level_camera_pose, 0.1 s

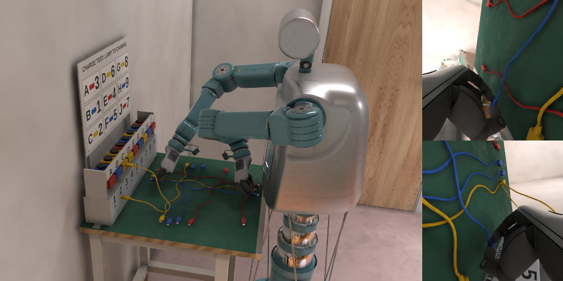R -167 824 1340, -57 82 3, -5 1 -100, 4, tips 18 33 106, 18 59 108, 6 45 62. L 191 824 1269, 54 82 -17, 31 0 95, 3, tips 18 -34 106, 19 -60 107, 7 -45 62. Base. Camera 847, 2 43 90, 100 -5 0
R458706585443582503495501400004t500500500i500500500m500500500 L548706567554582483531500595003t500500500i500500500m500500500 B500500500

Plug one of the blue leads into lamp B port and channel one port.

R458706585442582503495501400000t500507496i501493496m500499501 L548706567555582483531500595000t501494497i501506496
